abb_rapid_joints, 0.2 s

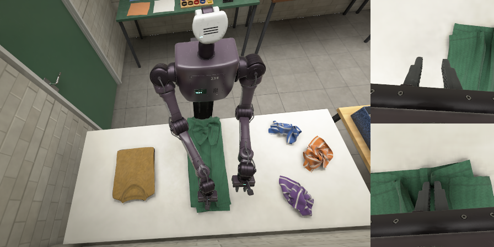R joints 33 -10 -25 43 9 -55 20, 653 -28 828, 41 0 -91, -1 -100 -1, 7. L joints 14 1 -10 89 0 -83 10, 587 163 931, 35 -1 -94, -1 -100 0, 32. Torso joints 855. Base. Camera 692 -66 2014, -45 -6 -89, 3 100 -9
T_ROB_R: MoveAbsJ [33.0,-10.1,-25.0,43.1,8.8,-54.9,19.6], vmax, fine, tool0;
T_ROB_R: g_MoveTo 6.7;
T_ROB_L: MoveAbsJ [13.8,1.0,-10.2,89.4,-0.2,-82.6,10.1], vmax, fine, tool0;
T_ROB_L: g_MoveTo 32.5;
Set_torso [855.1];
Set_base [0.0,0.0,0.0];

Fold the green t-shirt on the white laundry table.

T_ROB_R: g_MoveTo 24.6;
T_ROB_L: MoveAbsJ [13.8,1.0,-10.2,89.3,-0.3,-82.6,10.1], vmax, fine, tool0;
